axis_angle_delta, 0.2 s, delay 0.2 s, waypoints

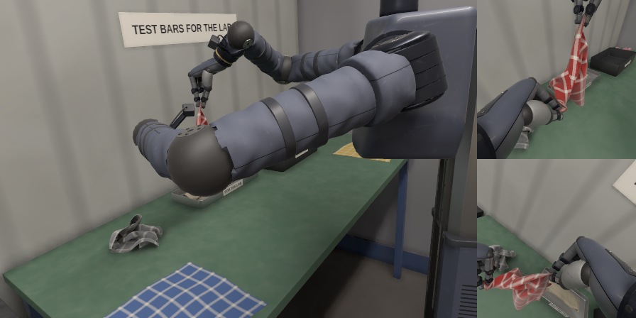R 556 -113 385, 19 7 -98, 96 -21 17, 0, tips 11 37 125, 18 48 125, 6 45 63, -10 43 56, -22 42 51. L 553 5 235, -30 -50 -81, -70 69 -17, 0, tips 12 -42 126, 17 -54 126, 6 -45 63, -10 -43 56, -22 -42 51. Base. Camera 156 809 530, 29 -90 -31, -96 -28 -9

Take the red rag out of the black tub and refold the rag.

right position: 0.0 0.0 0.2; rotation: 0.75 -0.66 0.04 0.6; gripper: 0.0; thumb: 0.5 1.7 -0.5; index: 0.1 -1.3 -0.6; middle: 0.0 0.0 0.0; ring: 0.0 0.0 0.0; little: 0.0 0.0 0.0
left position: -0.2 -0.2 -0.1; rotation: -0.24 0.63 -0.74 0.2; gripper: 1.9; thumb: 0.3 1.9 -0.1; index: -0.1 -1.8 -0.1; middle: 0.0 0.2 1.0; ring: 0.0 0.2 0.7; little: 0.1 0.3 0.9
base: 0.0 0.0 0.1
